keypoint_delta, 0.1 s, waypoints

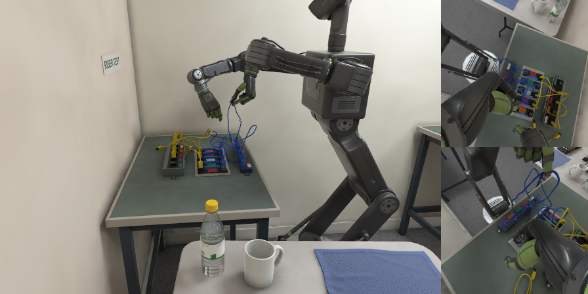R -20 376 1441, 19 86 48, 48 34 -81, 29, tips 15 16 125, 15 76 126, 6 43 74, -10 40 66, -21 39 60. L 58 279 1299, -73 68 8, -51 -62 60, 0, tips 15 -37 125, 17 -51 126, 6 -45 63, -10 -43 56, -22 -42 51. Base. Camera 553, 0 35 94, 100 1 0

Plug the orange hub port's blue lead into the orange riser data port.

R500500500506502491496495508t500508500i500494500m500500500r500500500l500500500 L501496499502498522503503513t502485495i502514495m500500500r500500500l500500500 B500500500
